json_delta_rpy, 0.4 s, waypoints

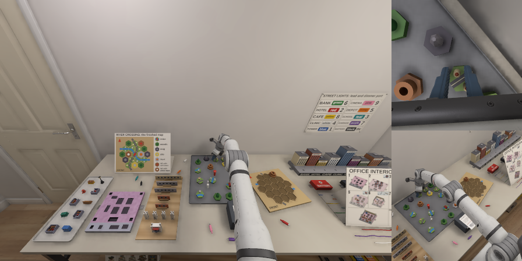R 844 1 33, 17 24 -96, 80 -59 -1, 24. Base. Camera 14 150 770, 87 0 -50, 0 -100 0

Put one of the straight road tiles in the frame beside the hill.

{"arm": {"position": {"x": 0.1, "y": 0.0, "z": 0.0}, "grip": 0.00}}
